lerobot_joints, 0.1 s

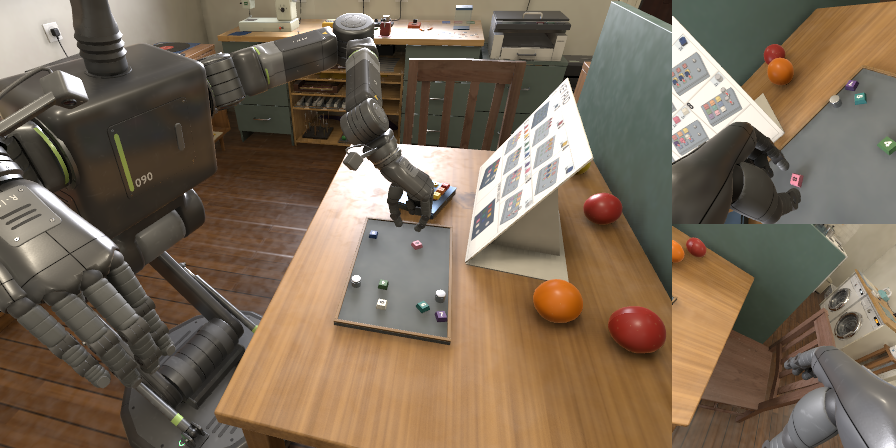R joints 103 73 -56 127 -96 98 -128, 410 -293 290, 0 0 -100, 100 0 0, 96, tips 15 -12 123, 21 106 124, 4 106 125, -13 107 122, -28 104 102. L joints 114 58 -117 122 51 -64 81, 496 238 75, 0 0 -100, -100 -8 0, 13, tips 15 -27 124, 15 -67 126, 6 -44 74, -10 -40 66, -22 -39 60. Torso joints 190. Camera 704 -387 560, -42 68 -60, 87 50 -4
{"right_j1.pos": 103.5, "right_j2.pos": 72.6, "right_j3.pos": -56.2, "right_j4.pos": 127.3, "right_j5.pos": -95.7, "right_j6.pos": 97.8, "right_j7.pos": -128.5, "right_grip.pos": 100, "right_thumb_x.pos": 14.9, "right_thumb_y.pos": -12.0, "right_thumb_z.pos": 123.1, "right_index_x.pos": 21.1, "right_index_y.pos": 105.6, "right_index_z.pos": 124.2, "right_middle_x.pos": 3.9, "right_middle_y.pos": 106.3, "right_middle_z.pos": 125.3, "right_ring_x.pos": -12.5, "right_ring_y.pos": 106.7, "right_ring_z.pos": 121.6, "right_little_x.pos": -28.1, "right_little_y.pos": 104.4, "right_little_z.pos": 102.2, "left_j1.pos": 114.2, "left_j2.pos": 58.3, "left_j3.pos": -116.9, "left_j4.pos": 122.4, "left_j5.pos": 51.4, "left_j6.pos": -63.7, "left_j7.pos": 81.2, "left_grip.pos": 13, "left_thumb_x.pos": 14.9, "left_thumb_y.pos": -27.4, "left_thumb_z.pos": 124.4, "left_index_x.pos": 15.0, "left_index_y.pos": -66.7, "left_index_z.pos": 125.5, "left_middle_x.pos": 6.5, "left_middle_y.pos": -43.7, "left_middle_z.pos": 74.5, "left_ring_x.pos": -10.1, "left_ring_y.pos": -39.9, "left_ring_z.pos": 65.8, "left_little_x.pos": -21.7, "left_little_y.pos": -39.2, "left_little_z.pos": 59.8, "t1.pos": 190.2}

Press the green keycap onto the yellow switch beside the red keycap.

{"right_j1.pos": 103.3, "right_j2.pos": 72.7, "right_j3.pos": -56.3, "right_j4.pos": 127.3, "right_j5.pos": -95.8, "right_j6.pos": 97.6, "right_j7.pos": -128.5, "right_grip.pos": 100, "right_thumb_x.pos": 14.9, "right_thumb_y.pos": -12.0, "right_thumb_z.pos": 123.1, "right_index_x.pos": 21.1, "right_index_y.pos": 105.6, "right_index_z.pos": 124.3, "right_middle_x.pos": 3.9, "right_middle_y.pos": 106.3, "right_middle_z.pos": 125.3, "right_ring_x.pos": -12.6, "right_ring_y.pos": 106.7, "right_ring_z.pos": 121.6, "right_little_x.pos": -28.2, "right_little_y.pos": 104.3, "right_little_z.pos": 102.2, "left_j1.pos": 111.3, "left_j2.pos": 44.6, "left_j3.pos": -114.2, "left_j4.pos": 121.1, "left_j5.pos": 51.2, "left_j6.pos": -72.1, "left_j7.pos": 95.6, "left_grip.pos": 13, "left_thumb_x.pos": 15.0, "left_thumb_y.pos": -27.7, "left_thumb_z.pos": 124.3, "left_index_x.pos": 14.3, "left_index_y.pos": -67.0, "left_index_z.pos": 125.6, "left_middle_x.pos": 6.4, "left_middle_y.pos": -44.0, "left_middle_z.pos": 74.1, "left_ring_x.pos": -10.2, "left_ring_y.pos": -39.9, "left_ring_z.pos": 65.8, "left_little_x.pos": -20.6, "left_little_y.pos": -38.6, "left_little_z.pos": 59.1, "t1.pos": 190.5}
